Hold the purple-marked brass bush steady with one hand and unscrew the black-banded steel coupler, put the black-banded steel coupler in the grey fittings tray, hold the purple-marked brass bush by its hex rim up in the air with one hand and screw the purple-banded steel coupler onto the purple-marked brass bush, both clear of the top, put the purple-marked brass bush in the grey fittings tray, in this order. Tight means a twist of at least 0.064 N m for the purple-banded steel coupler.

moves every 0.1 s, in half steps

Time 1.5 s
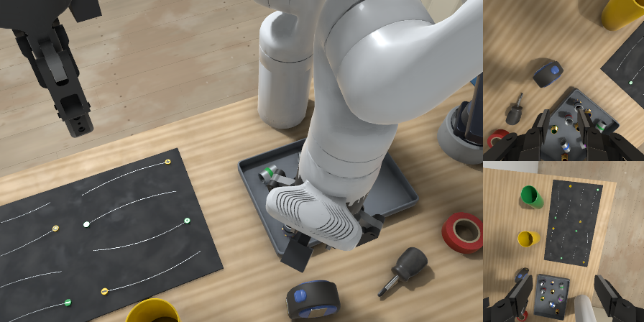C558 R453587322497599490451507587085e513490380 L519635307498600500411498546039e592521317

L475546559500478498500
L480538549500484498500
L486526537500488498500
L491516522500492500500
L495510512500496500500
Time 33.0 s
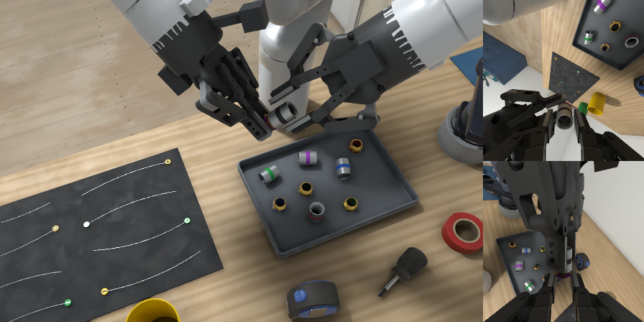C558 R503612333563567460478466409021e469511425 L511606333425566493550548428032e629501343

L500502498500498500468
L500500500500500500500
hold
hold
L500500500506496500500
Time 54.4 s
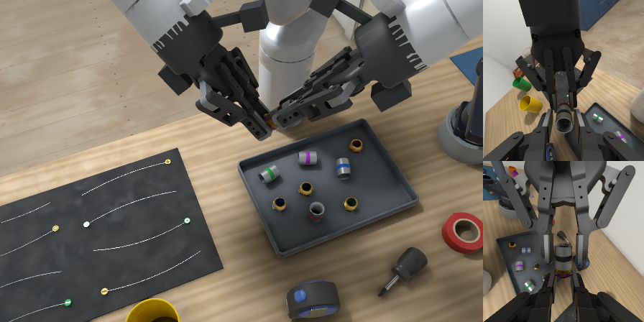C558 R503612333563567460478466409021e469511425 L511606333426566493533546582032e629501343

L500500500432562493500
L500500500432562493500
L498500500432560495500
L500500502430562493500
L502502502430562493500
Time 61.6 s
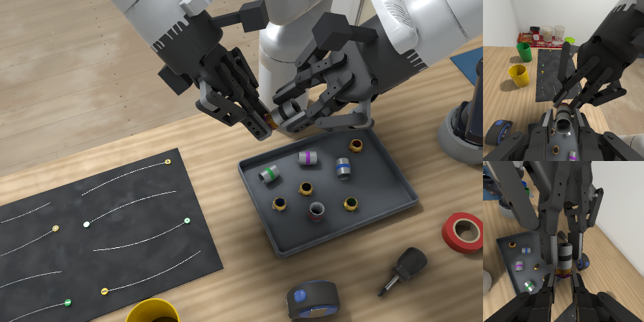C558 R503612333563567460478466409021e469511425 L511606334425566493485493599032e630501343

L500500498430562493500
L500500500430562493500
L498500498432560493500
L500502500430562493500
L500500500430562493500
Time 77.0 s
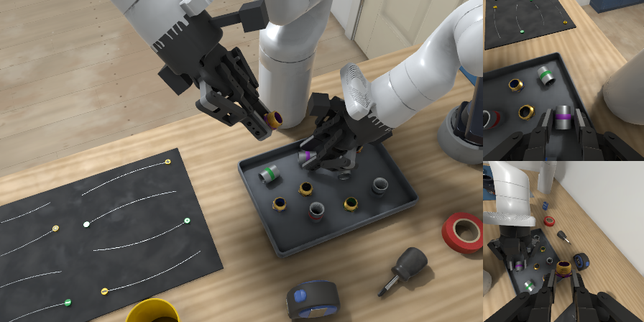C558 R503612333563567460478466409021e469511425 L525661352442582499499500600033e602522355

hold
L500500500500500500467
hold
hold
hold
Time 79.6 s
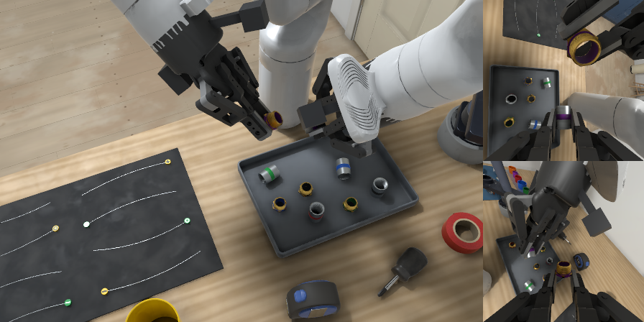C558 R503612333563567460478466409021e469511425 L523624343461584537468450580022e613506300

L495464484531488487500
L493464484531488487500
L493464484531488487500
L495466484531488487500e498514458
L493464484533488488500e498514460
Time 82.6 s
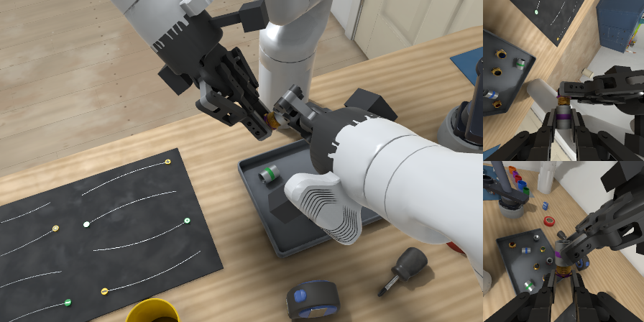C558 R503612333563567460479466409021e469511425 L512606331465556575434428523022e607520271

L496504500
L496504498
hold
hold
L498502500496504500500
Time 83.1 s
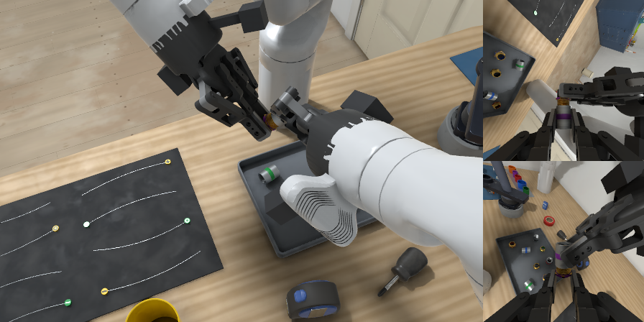C558 R503612333563567460478466409021e469511425 L511606331466556575434428524022e606521271

L498502500488508499500
L498500500482514499500
L498500500478518497500
L496500500476520497500
L496502500476520499500
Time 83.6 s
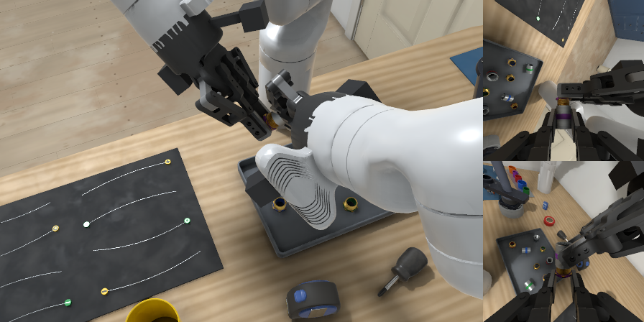C558 R503612333563567460478466409021e469511425 L511605332478569569438436545022e601520279

L496502500476520499500
L498502500476520499500
L498500500476520499500
L496502500476520499500
L496502500482516499500
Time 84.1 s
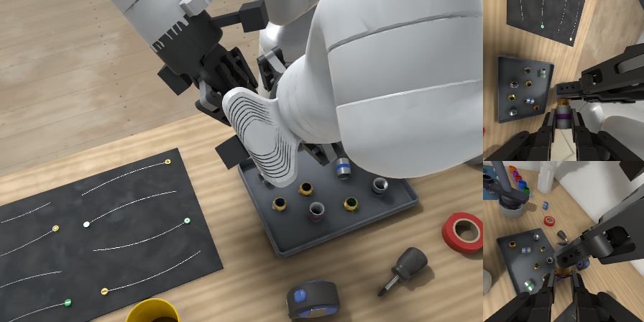C558 R503612333563567460479466409021e469511425 L510605332493584554449450570022e594523290

L498500500488510499500
L502498500492506500500
L504496500
hold
hold
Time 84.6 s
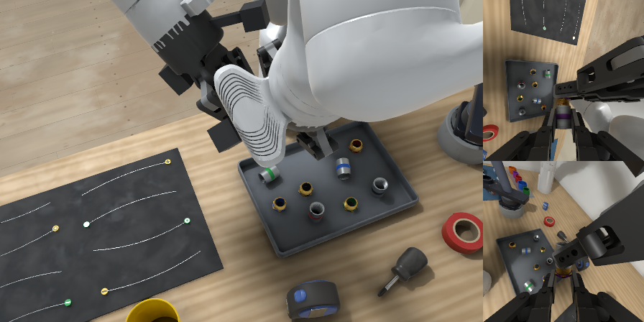C558 R504612333563566460479466409021e469511425 L511605332496587549453455576022e592524293

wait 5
L502498500500500500514
hold
hold
hold
L500500500
hold
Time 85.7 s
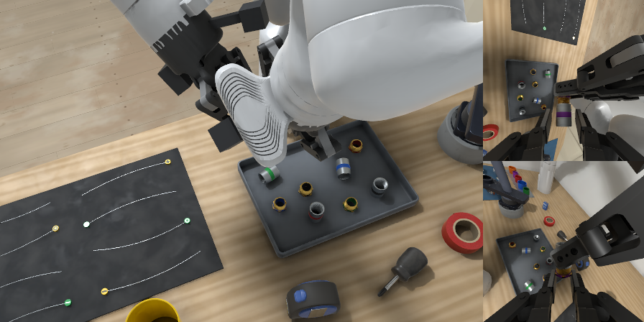C558 R503612333563567460478466409021e469511425 L511605332496587549453455576036e592524293

L500502500500498502500
L500502500500494504500
L500500500502490508500
L500500500501486512500
L500502500501480514500
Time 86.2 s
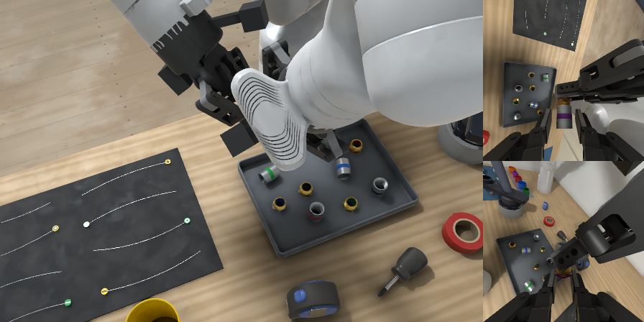C558 R503612333563566460478466409021e469512426 L511605332485586549449451571036e598519292

L500500502501478516500
L498500500501476516500
L500502500501474516500
L502502502501474516500
L502500500501472516500
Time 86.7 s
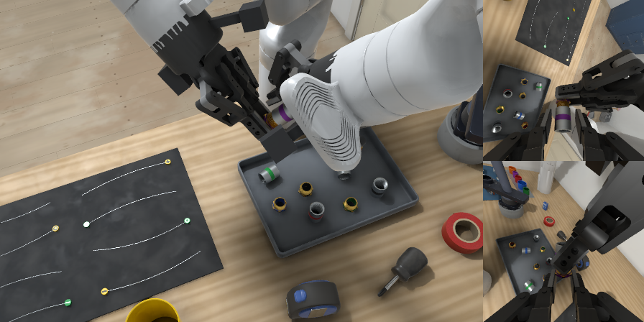C558 R503612333563566460478466409021e469512426 L511606332462581544442442557036e611508294

L502500500501470516500
L500500500501470514500
L500502502501470512500
L502500502501470512500
L502500502501468512500
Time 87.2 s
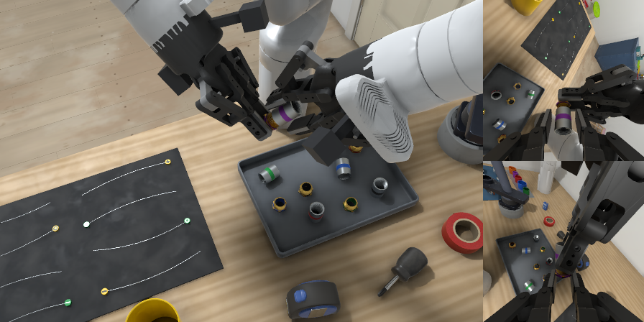C558 R503612333563566460478466409021e469512425 L511606332441575531436433538036e621501298

L502500502504468510500
L502500502504468508500
L500500502502468508500
L502500504502472508500
L502502502502472506500
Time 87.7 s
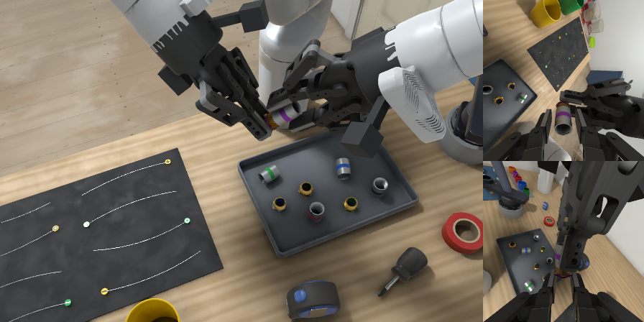C558 R503612333563567460478466409021e469512425 L511607332429569513433427516036e625498309

L500500502502474504500
L500498504502478502500
L500502500502478502500
L500502504502480502500
L502504502502482500500
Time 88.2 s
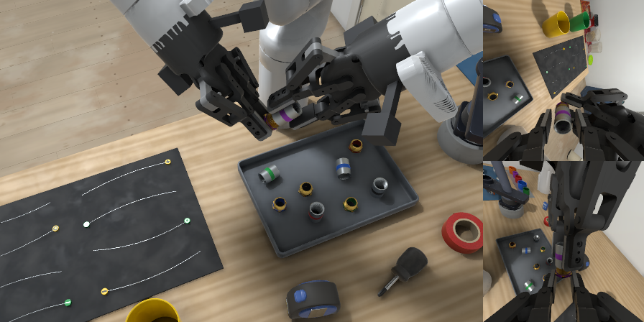C558 R503612333563566460478466409021e469512425 L511606333426567500433426500036e627498328

L500502500502482500500
L500500502502486502500
L500500504500490502500
L500502500500492500500
hold
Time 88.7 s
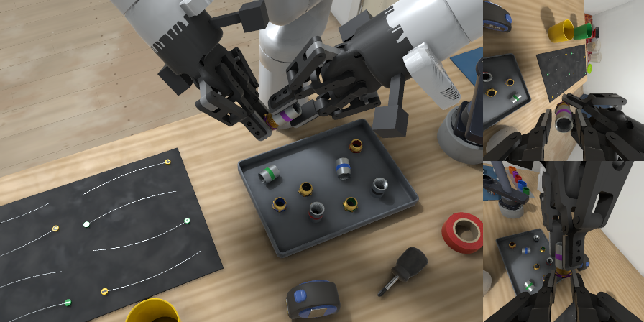C558 R503612333563567460478466409021e469512425 L511606334425566493434425491036e629501342

L498500498
hold
hold
L500500500500500500464
hold
hold
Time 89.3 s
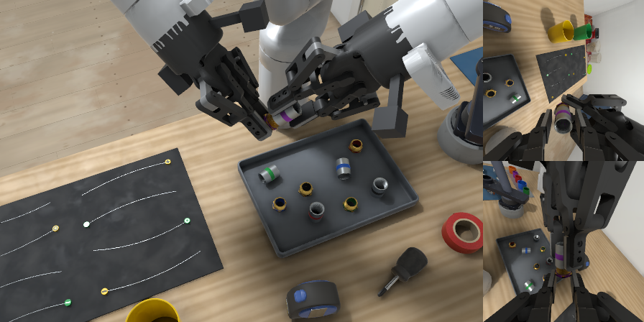C558 R503612333563567460478466409021e469511425 L511606333425566493434425491029e629501343

hold
hold
hold
L500500500484514499500
L500500500454540496500
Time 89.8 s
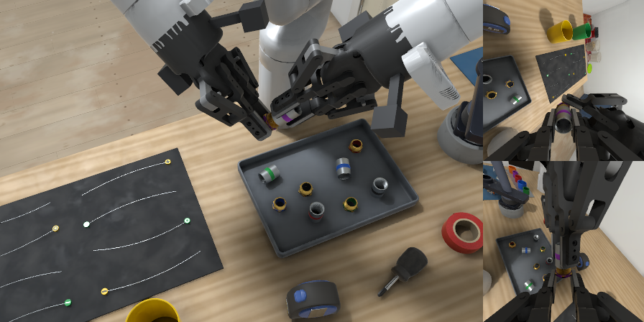C558 R503612333563567460478466409021e469511425 L511606333425566493434425498022e629501343

L500500500436556493500
L498500500430560495500
L498500500430562495500
L500500500432562493500
L500500500432560493500
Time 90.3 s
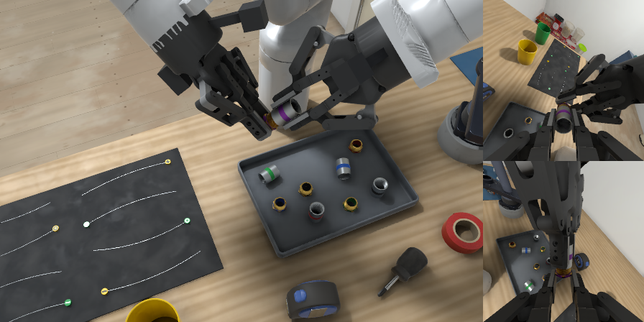C558 R503612333563566460478466409021e469512426 L511606333426566493453455576022e629501343

L500500500430560495500
L500500500430562495500
L498500500432560493500
L498500500432560493500
L500500500430560493500
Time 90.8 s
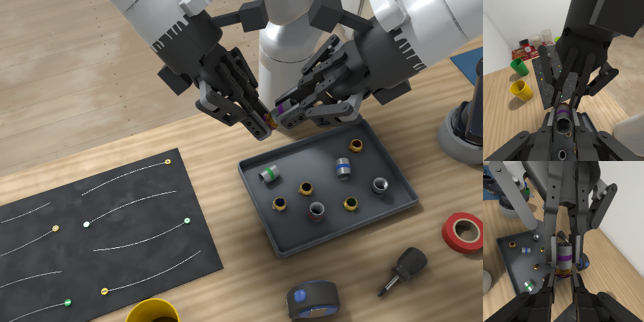C558 R503612333563566460479465409021e469512426 L511606334426566493509520598022e629501343

L500500498432560495500
L500500498432560495500
L500500500430560493500
L498500500430560493500
L498500498430560493500
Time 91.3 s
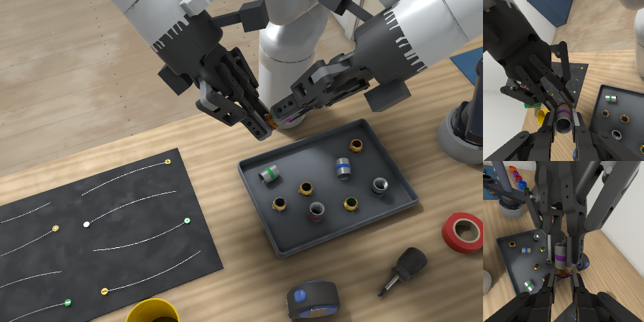C558 R503612333563567460479465409021e469512426 L511607334426566493558569544022e629501343

L500500498432560495500
L500500500432560495500
L498500500430560493500
L498498500430560493500
L498500498432560493500
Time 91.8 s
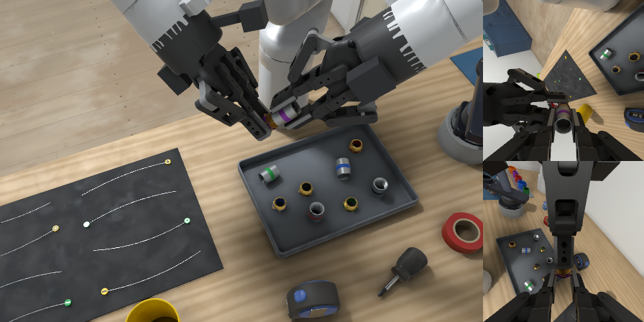C558 R503612333563567460478465409021e469512426 L511607334426566493564568464022e629501343

L500500498432560493500
L500500500430560495500
L498498500430560495500
L498498500432560493500
L498498500448546493510
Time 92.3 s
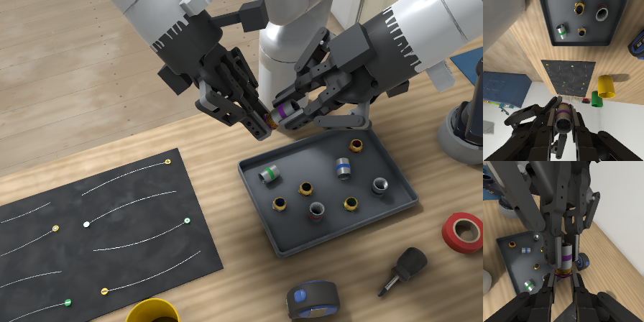C558 R503612333563567460478466409021e469512426 L511607333426566493519511402022e629501343

L500500500474522499500e500502506
L500500500494506500500
hold
L498498500
hold
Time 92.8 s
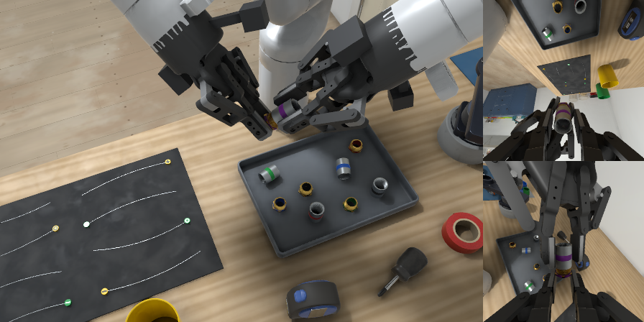C558 R503612333563567460478466409021e469512425 L511607333426566493508499400032e629501342

hold
hold
hold
L500500500532470504500
L500500500564442507500
L500500500574434508500
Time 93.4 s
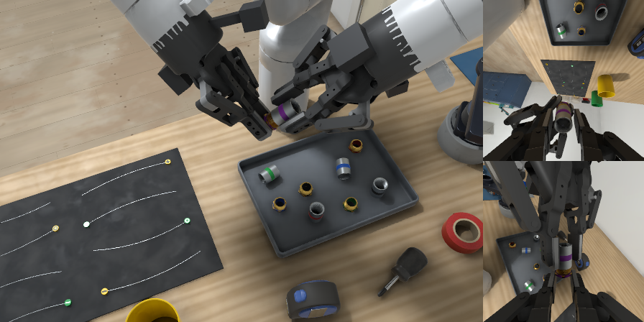C558 R503612333563567460478466409021e469512425 L511607333425566492530523408032e629501343

L502500500576434508500
L500498500576434508500
L500500502574436508500
L500498500574434508500
L502502500574434508500
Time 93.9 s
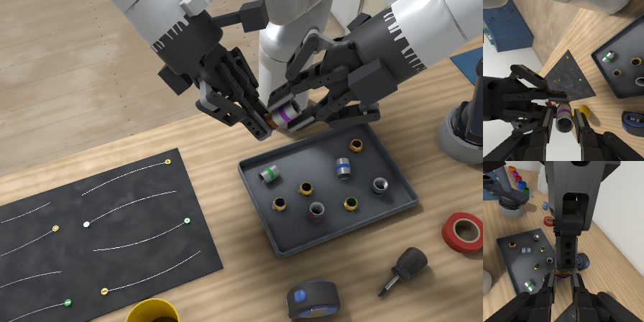C558 R503612333563567460478466409021e469512425 L511607333426567493566572480032e629501343

L500500500574436508500
L500502500572436507500
L500498498572434507500
L500500502574434508500
L500498500574436508500
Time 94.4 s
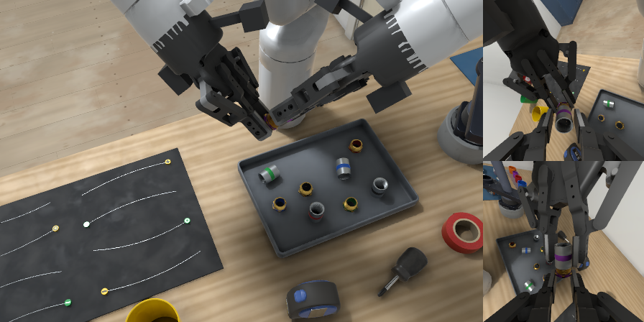C558 R503612333563567460478466409021e469512425 L511607333426566493543557570032e629501343

L500500500574436508500
L500500498574434508500
L500500500574434508500
L500500500572434507500
L500500500572436507500
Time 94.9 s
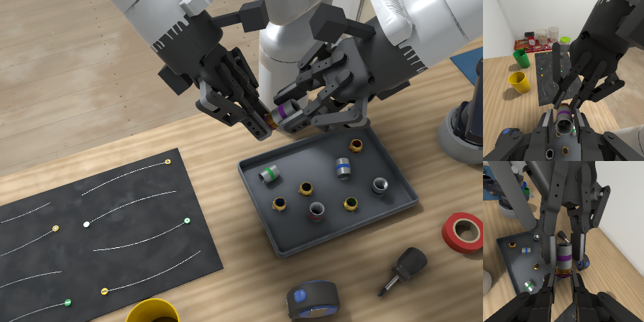C558 R503612333563567460478466409021e469512425 L511606333425566493483491598032e629501343

L500500502574436508500
L500500498574434508500
L500500502574434508500
L500500500574434508500
L500500500574436508500
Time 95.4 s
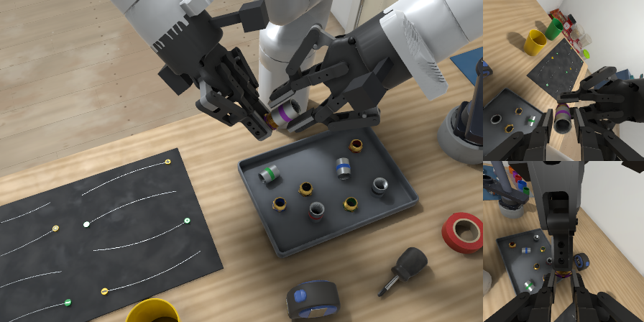C558 R503612333563567460478466409021e469512425 L511606334425566493437433540032e629501343

L500500498572436505500
L500500498572434505500
L500500502574434508500
L500500500574434508500
L500500498568440507500
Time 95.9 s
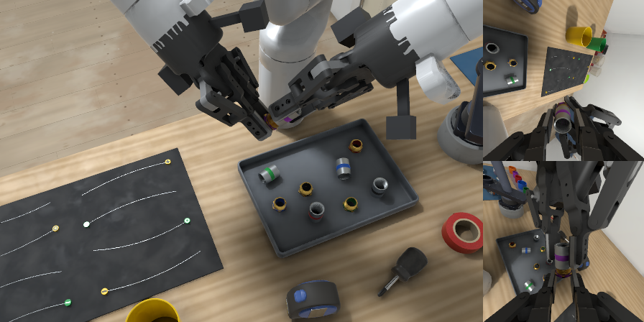C558 R503612333563567460478466409021e469512425 L511606333425566492447434446032e630501344

L500502502542464504500
hold
hold
L500500502500502500468
hold
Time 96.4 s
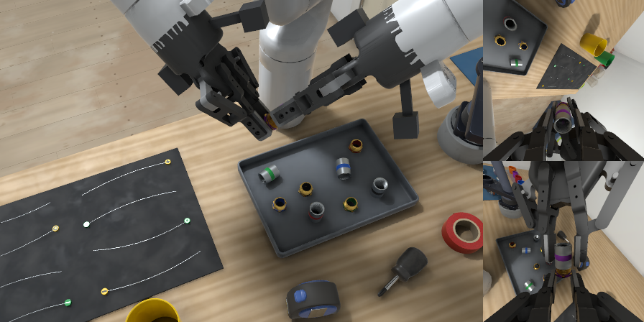C558 R503612333563567460478466409021e469512425 L511607334425566493458445427031e629501342

L500498498
hold
L500500498494504500500
L500500498466528496500
L500500498438554493500
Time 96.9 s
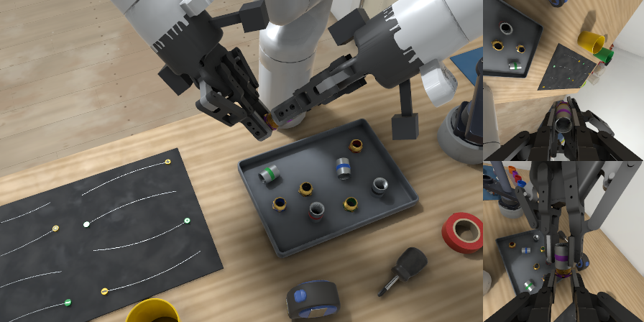C558 R503612333563567460478466409021e469512425 L511607334425566493455442432022e629501343

L500500498428564493500
L500500498426564494500
L500498498426564494500
L500498498426566492500
L498498498426566494500
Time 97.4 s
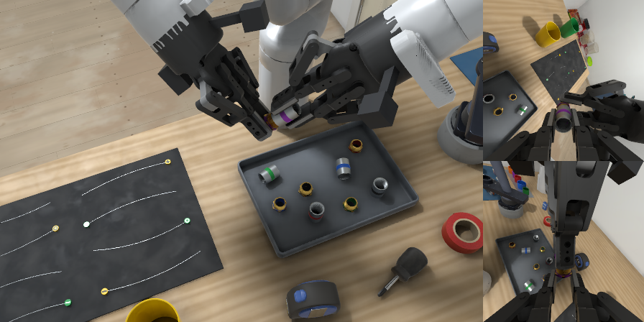C558 R503612333563567460478466409021e469511425 L511607334426567493435431530022e629501343

L498498498426564494500
L500498500428564495500
L500498500428566495500
L500498500426566492500
L500498500426564492500
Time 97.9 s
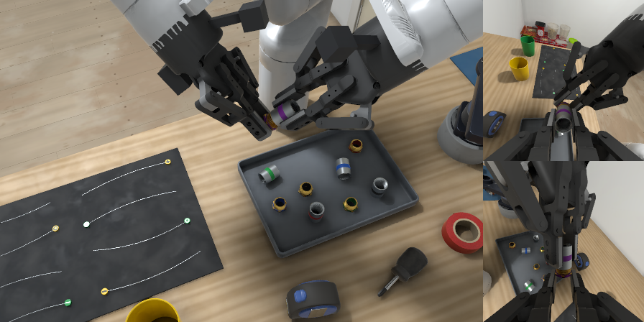C558 R503612333563567460478466409021e469511425 L511607333426567493476483595022e629501343

L498498500428564495500
L498498500428566495500
L500498500428566493500
L500498500428566493500
L500498500428566493500
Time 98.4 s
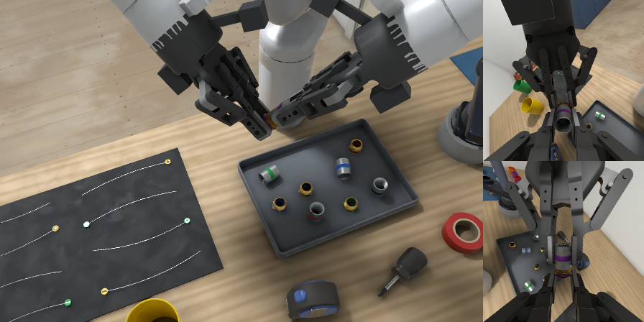C558 R503612333563567460478466409021e469511425 L511607333426566493537550578022e629501343

L500498500426566492500
L500498502426566492500
L498500502428564493500
L500500500428564493500
L500500500426566492500
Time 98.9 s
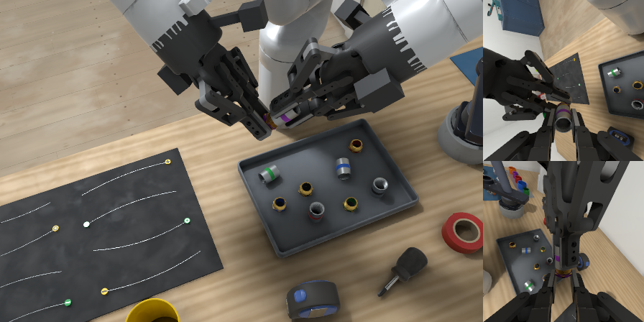C558 R503612333563566460478466409021e469512426 L511607333425566492567574493022e629501344

L500500500426566492500
L500500502428566493500
L500500500428564493500
L500500500426564492500
L500500500426564492500
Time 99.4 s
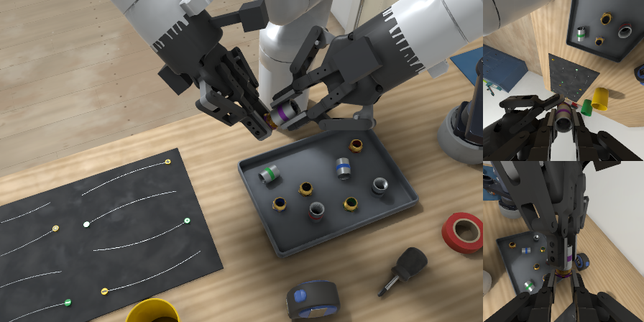C558 R503612333563567460478466409021e469512426 L511607333425566493538533413022e629501344

L500500500432560493510
L500500500458538496500
L500500500486512499500
hold
L500502500500498500500
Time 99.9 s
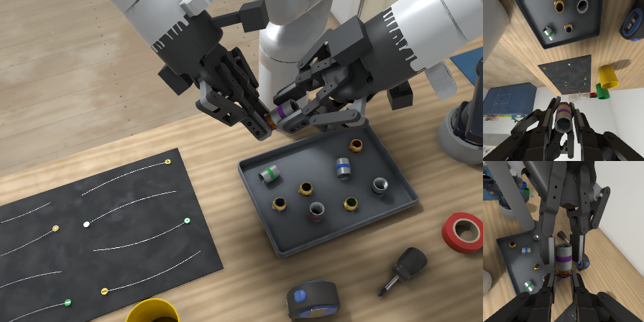C558 R503612333563567460478466409021e469512425 L511607333425566493510500400032e629501345

hold
hold
hold
hold
L502500500532472504500
L502500500564444505500
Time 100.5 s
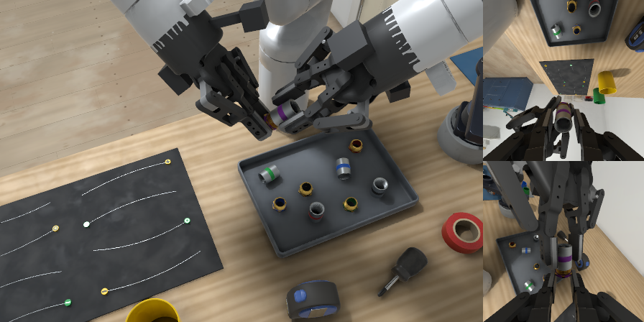C558 R503612333563567460478466409021e469512425 L511607334425566493525517405032e629502345

L500500500574434508500
L498496498574434508500
L502502502574436508500
L498496496574434508500
L502502502574436508500
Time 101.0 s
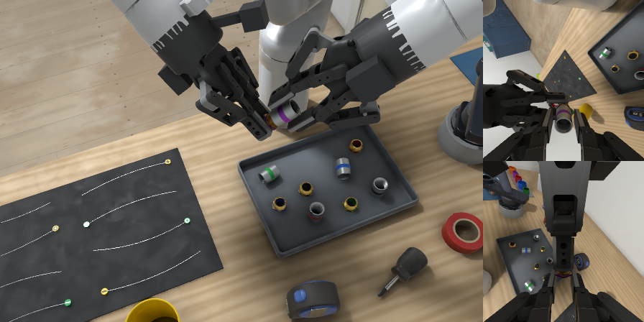C558 R503612333563567460478466409021e469512425 L511606333426566492565570472032e629501343

L500498498574434508500
L500502502574436508500
L498498498574434508500
L502502502572436507500
L500498500572436509500
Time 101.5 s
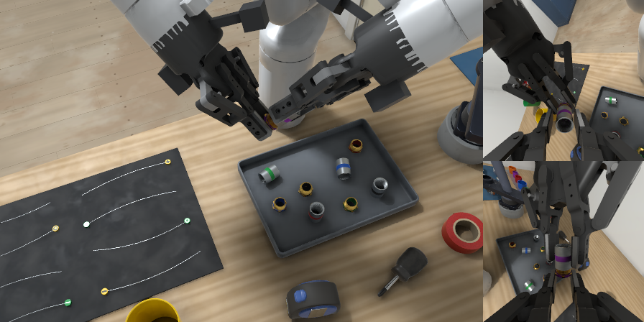C558 R503612333563567460478466409021e469512425 L511606334425566493548561563032e629501343

L500500500574436508500
L500500498574434508500
L500500500572434507500
L500502502572436507500
L500500500574436508500
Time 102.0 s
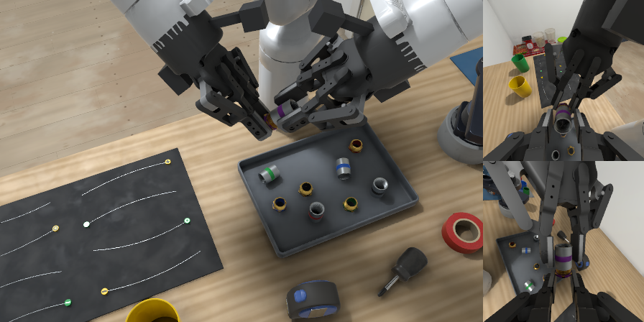C558 R503612333563567460478466409021e469512425 L511607334425566493495506600032e629501344

L500500498574436508500
L500498500572434507500
L500500500572434505500
L500500502574436508500
L500500498574436508500
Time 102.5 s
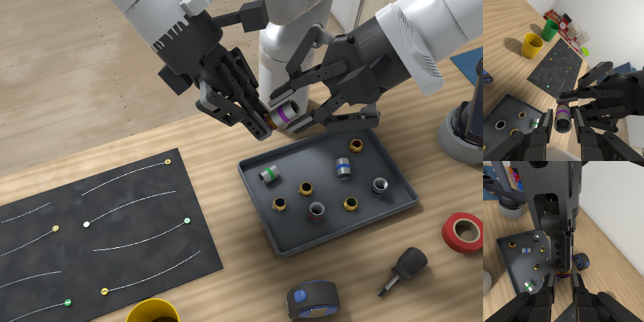C558 R503612333563567460478466409021e469512425 L511607333425566493440437549032e629501343

L500500500574436508500
L500500500572434507500
L502500498572434505500
L500500500574436508500
L498500500574436508500
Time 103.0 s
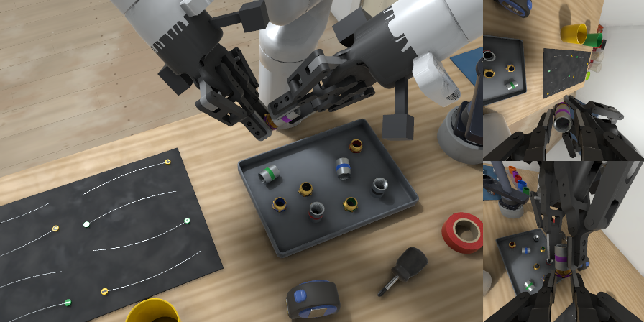C558 R503612333563567460478466409021e469512425 L511607333425566493443431456032e629501342

L502500500568440505500
L500498500542464504500
L500502500512488501500
hold
L500502504498502500468
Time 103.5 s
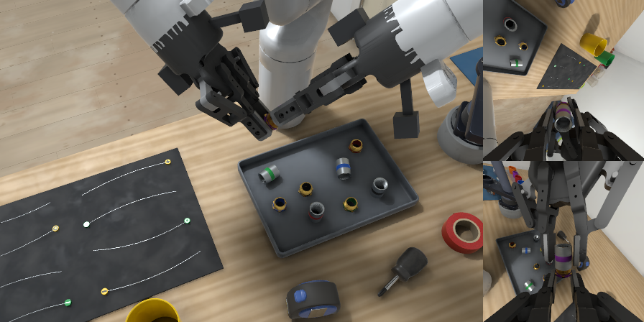C558 R503612333563567460478466409021e469512425 L511606334425566493458445428032e630501344

hold
hold
hold
L500498498496506500500
L500498498468528496500
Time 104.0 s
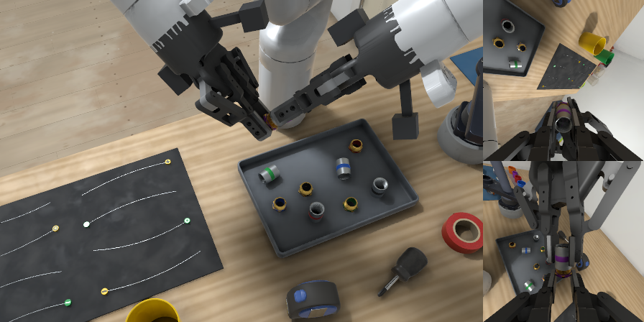C558 R503612333563566460478466409021e469512425 L511606333425566493454441433022e629501342

L500498500440554493500
L500500500428564493500
L500500500426566492500
L500498498426566494500
L500498498426566494500
